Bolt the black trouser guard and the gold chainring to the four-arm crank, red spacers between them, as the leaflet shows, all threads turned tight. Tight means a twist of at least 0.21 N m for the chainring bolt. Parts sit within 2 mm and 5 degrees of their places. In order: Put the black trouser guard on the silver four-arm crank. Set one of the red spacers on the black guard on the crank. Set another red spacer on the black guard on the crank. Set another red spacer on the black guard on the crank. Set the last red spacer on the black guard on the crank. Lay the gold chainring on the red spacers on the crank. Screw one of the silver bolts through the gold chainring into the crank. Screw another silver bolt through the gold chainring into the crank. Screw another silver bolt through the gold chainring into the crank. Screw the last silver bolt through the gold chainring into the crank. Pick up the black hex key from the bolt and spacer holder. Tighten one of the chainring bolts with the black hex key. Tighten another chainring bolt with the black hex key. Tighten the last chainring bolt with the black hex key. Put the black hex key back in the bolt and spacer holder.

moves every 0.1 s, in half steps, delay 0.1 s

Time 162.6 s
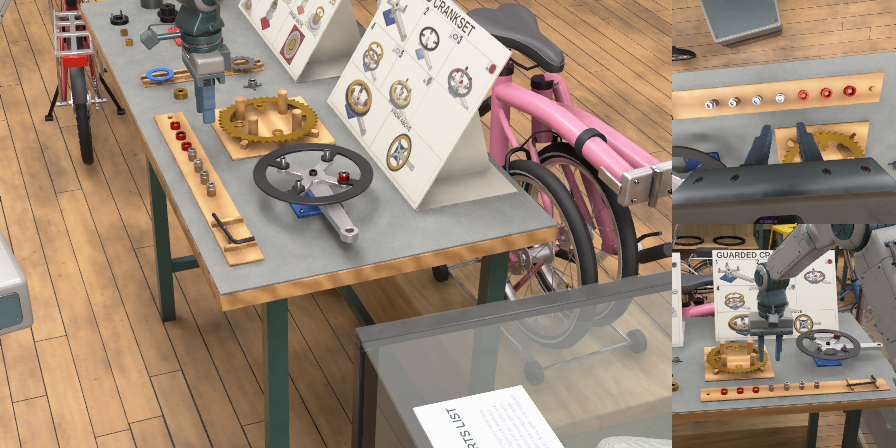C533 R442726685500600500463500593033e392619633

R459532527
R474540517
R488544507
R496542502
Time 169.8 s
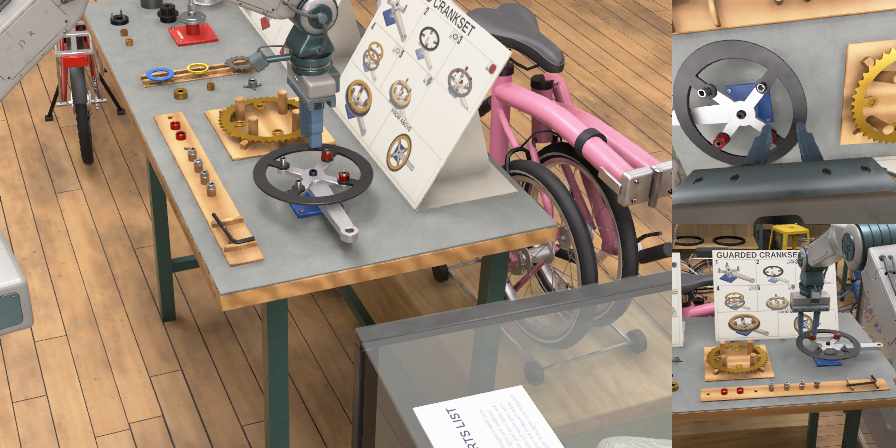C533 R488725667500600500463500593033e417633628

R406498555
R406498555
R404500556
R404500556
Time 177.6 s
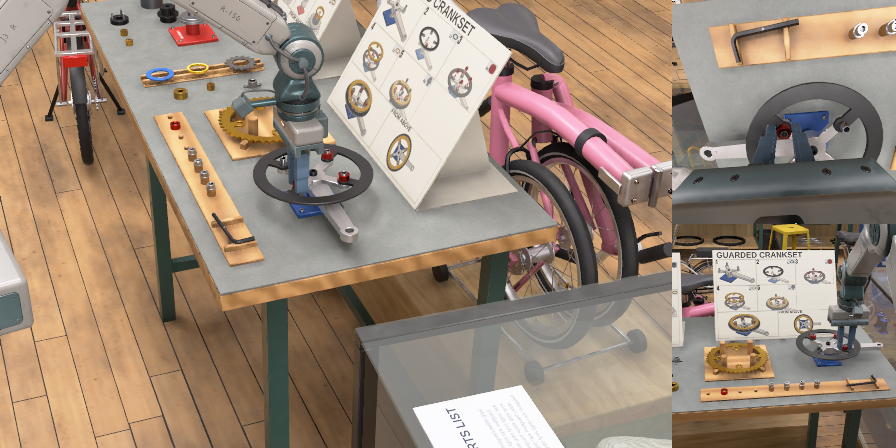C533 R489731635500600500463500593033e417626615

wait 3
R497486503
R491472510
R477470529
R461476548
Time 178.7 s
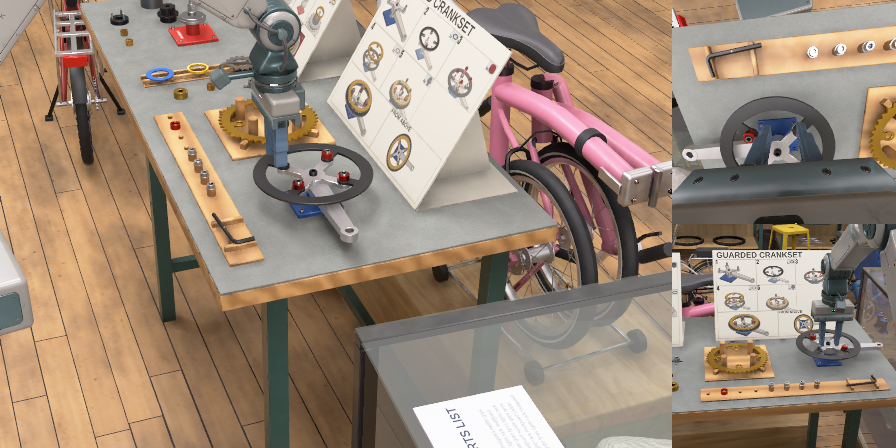C533 R476725651500600500463500593033e407621621

R432500584
R434500583
R434500583
R434500581
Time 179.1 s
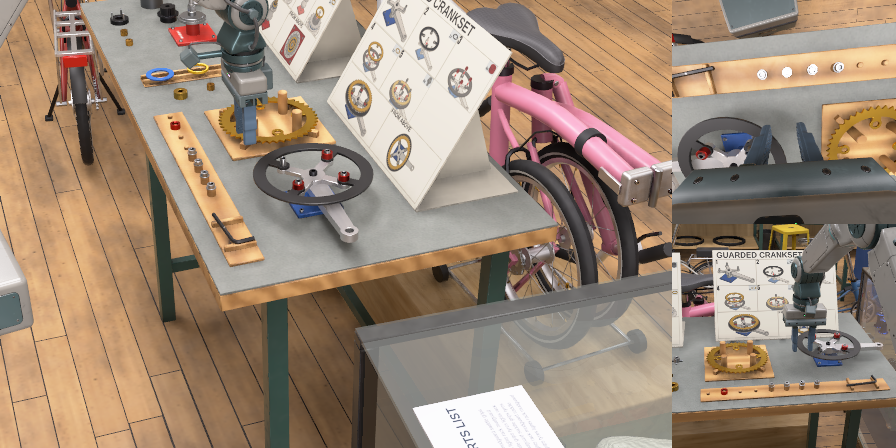C533 R462725668500600500463501593033e400620627

R432500582
R434500583
R434500583
R434500583
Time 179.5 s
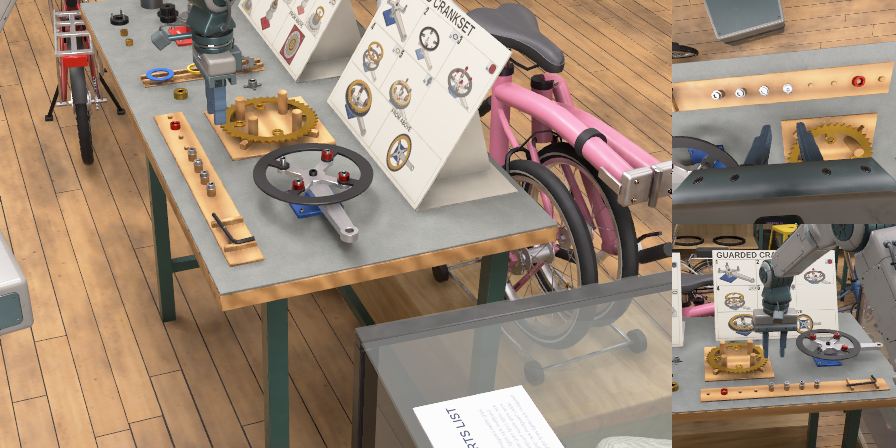C533 R448725685500600499463501593033e393620634

R434502581
R437506578
R445512568
R455522555
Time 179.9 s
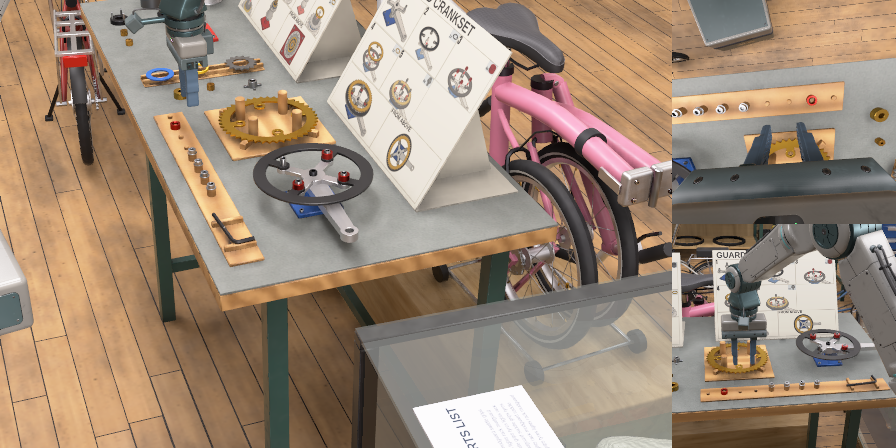C533 R434726701500600499463501593033e388623642

R470532538
R483540522
R493542509
R499540503
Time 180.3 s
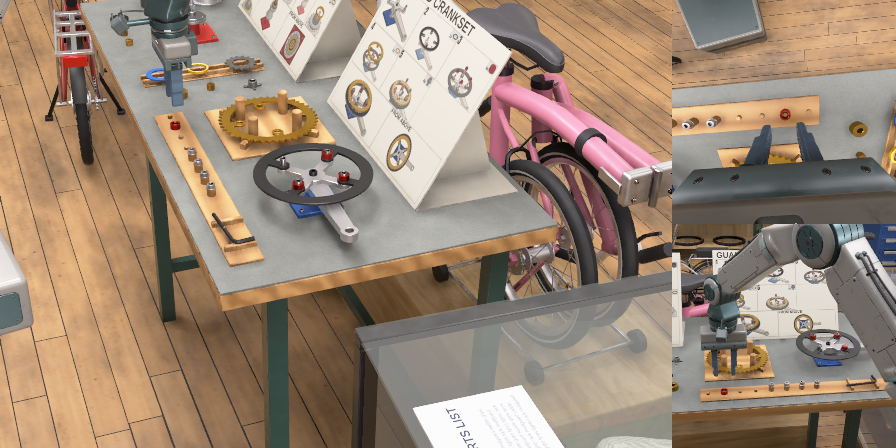C533 R428733708500600499463501593033e388628647

R500526500502500499500
hold
hold
hold
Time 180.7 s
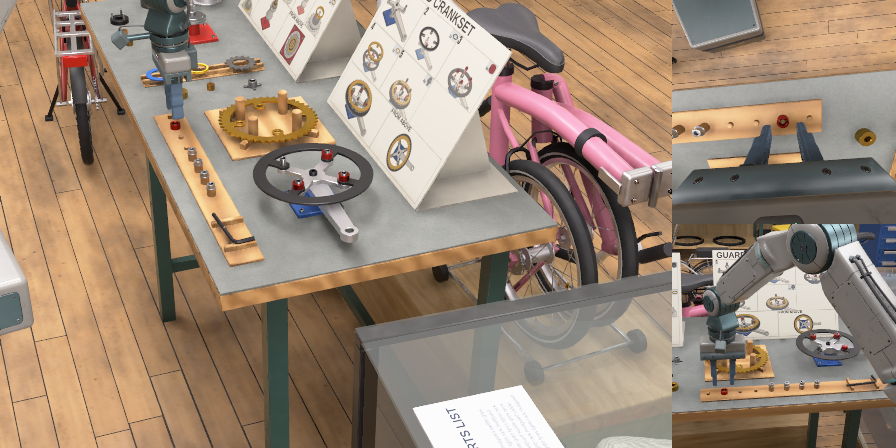C533 R428738709500600500463500593033e389629648

R501512497
R500524496
R498528496
R500524500
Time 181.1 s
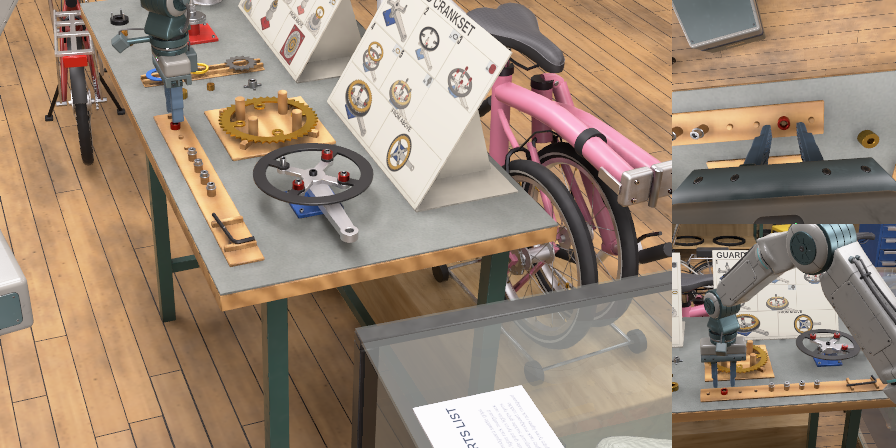C533 R428741708500600500463500593033e389630649

R500520500
R500518500
R500510500
hold
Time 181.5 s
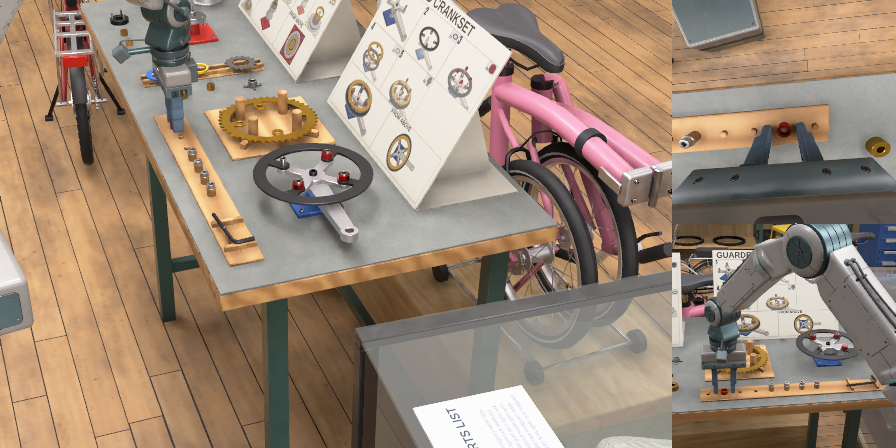C533 R428745708500600500463500593033e390632651

hold
R500500500500500500467
hold
hold
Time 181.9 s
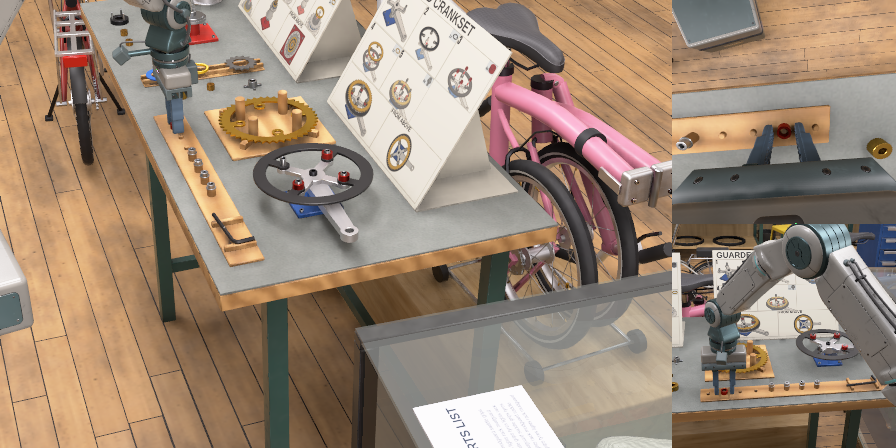C533 R428745708500600500463500593018e390632651

hold
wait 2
R499482498
R499462498
R500438500
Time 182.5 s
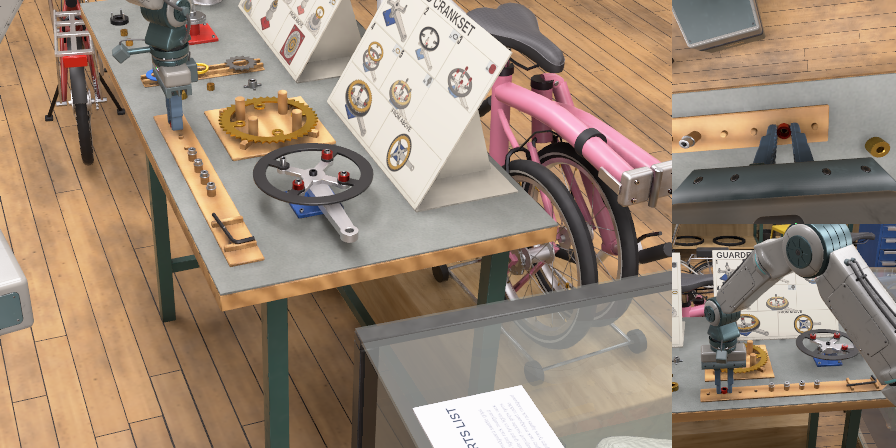C533 R428741708500600500463500593018e389630649

R502428499
R510432492
R518446480
R533462465
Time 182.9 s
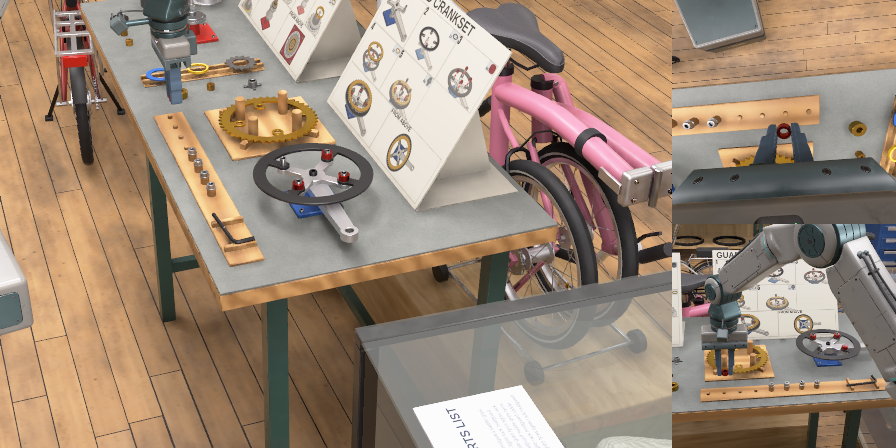C533 R430728706500600500463500593018e388624644

R549470450
R562480434
R571484424
R573490420
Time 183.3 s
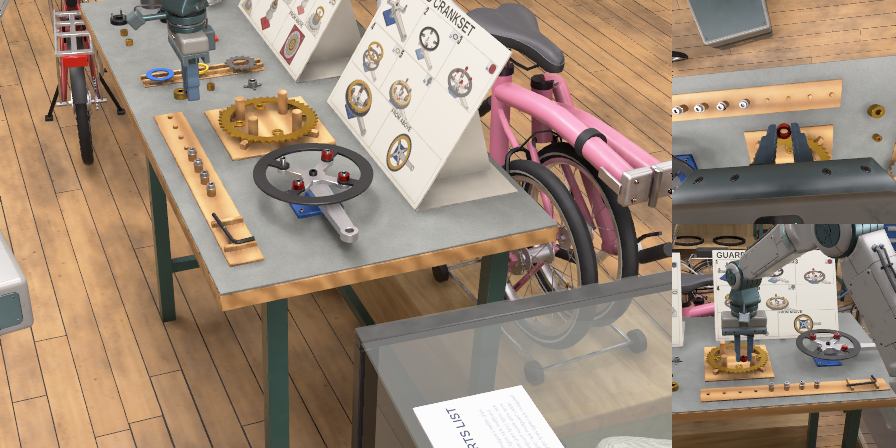C533 R442723694500600500463500593018e392621636

R576492422
R576492422e528498473
R576492422e528500473
R575492420e532502472
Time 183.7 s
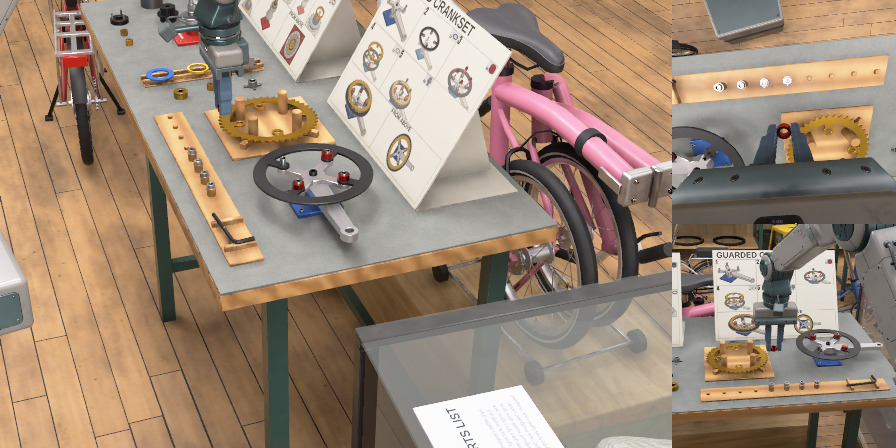C533 R458721678500600500463500593018e398620630

R575492420
R575494420
R574494422
R565498431
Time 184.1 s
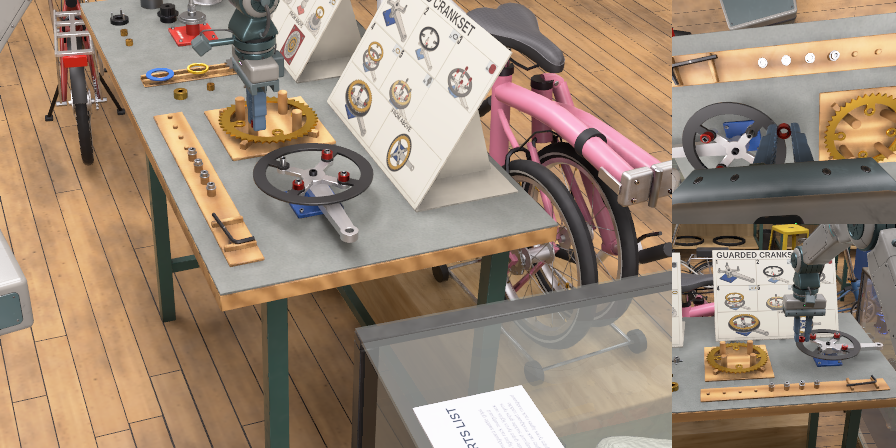C533 R474720661500600500463500593018e405621624

R553500444
R531506466
R514508486
hold
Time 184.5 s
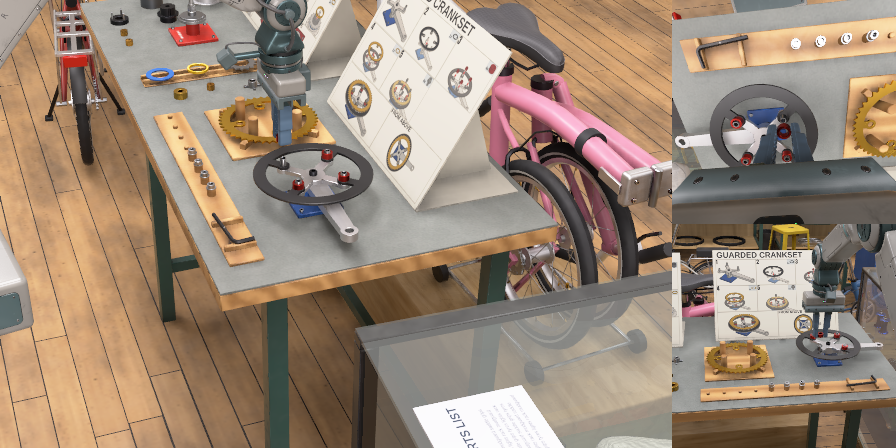C533 R481721653500600500463500593018e410623621

R500500500
hold
hold
R502516499
R502530499
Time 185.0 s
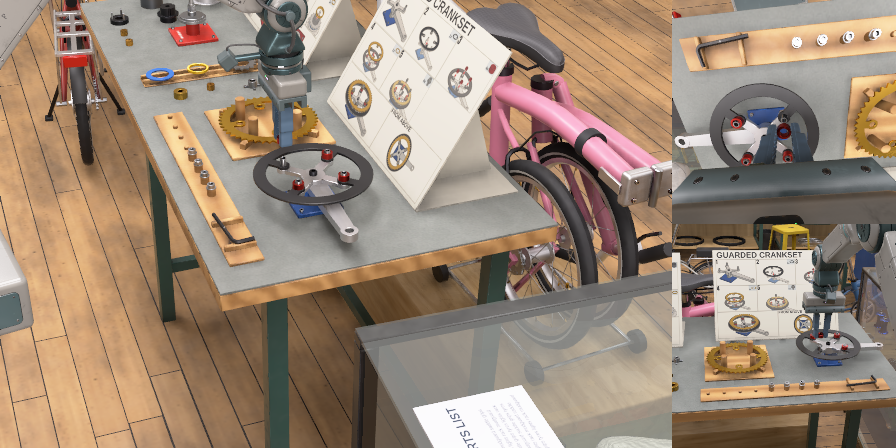C533 R482722653500600500463500593018e410624621

R502534499
R500526500
R499522498
R500520500
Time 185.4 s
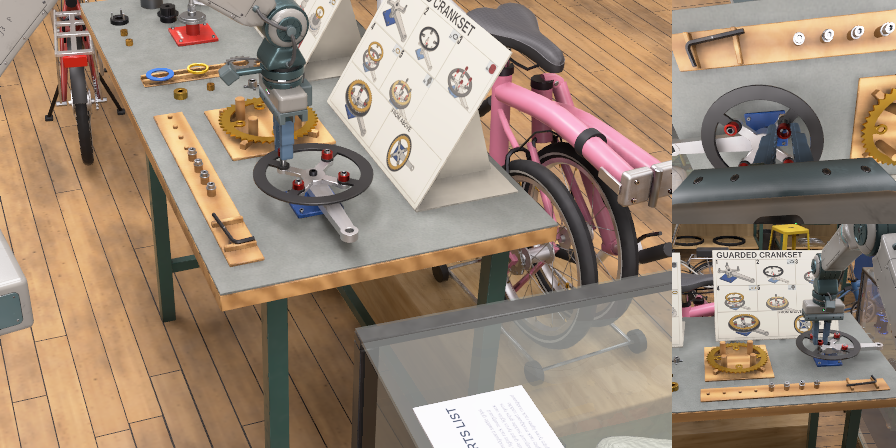C533 R482728653500600500463500593018e412626622

R500520500
R500520500
R500512500
R500504500
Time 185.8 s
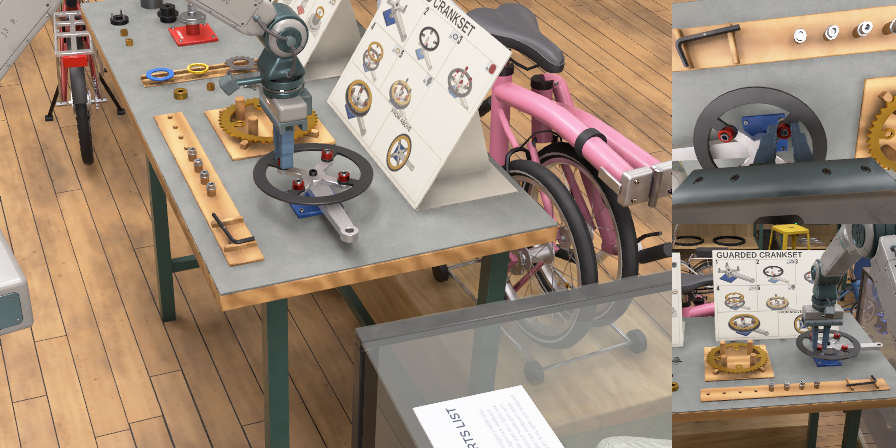C533 R482731653500600500463500593018e413627623

hold
hold
R500500500500500500515
hold
hold
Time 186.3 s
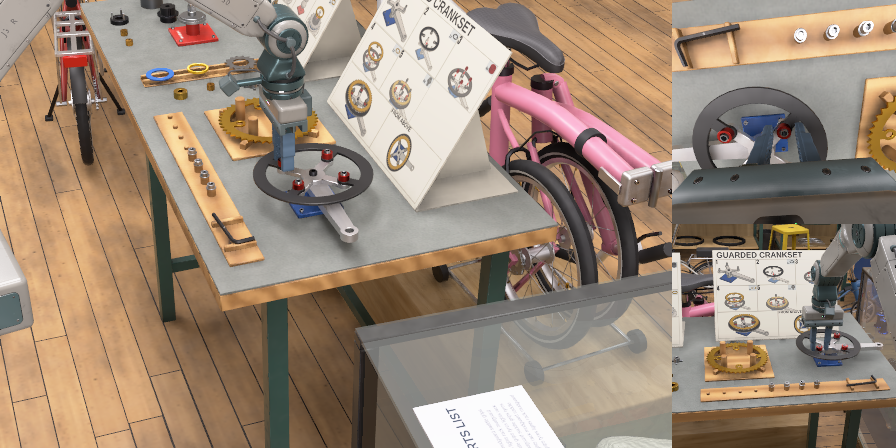C533 R482732653500600500463500593033e413627623

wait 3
R497486503500500500496
R494472511500502500500
R481468534500516500500
R469476556500534500500
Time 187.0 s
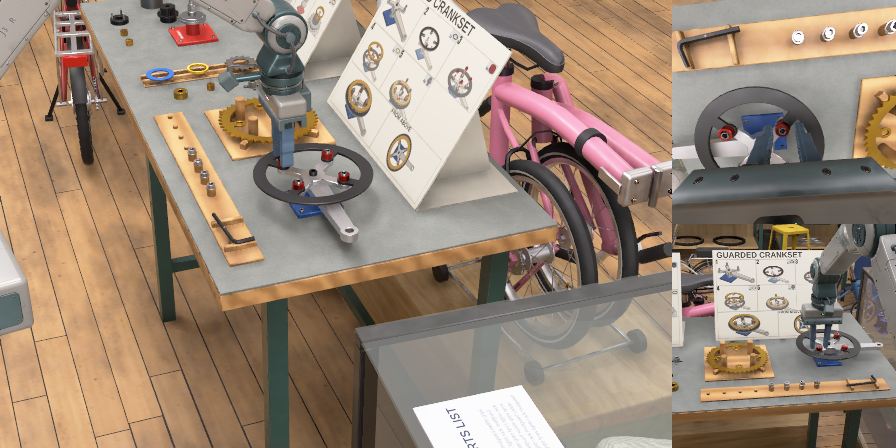C533 R481728655500600500465500594029e411625624

R457486580500556500500
R451492591500572500500
R449496596500580500500
R449500596500582500500
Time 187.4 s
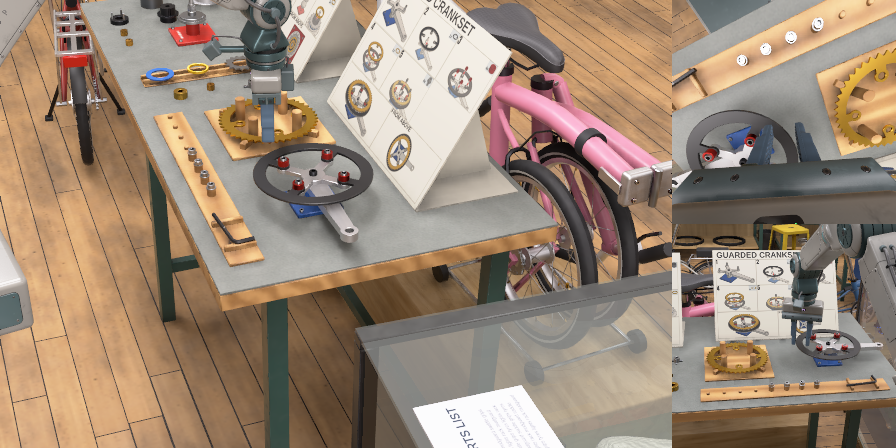C533 R472725671500600500507500600029e403626634

R449504596500582500500
R450506594502578499500
R455512581502564499500
R465520564500548500500
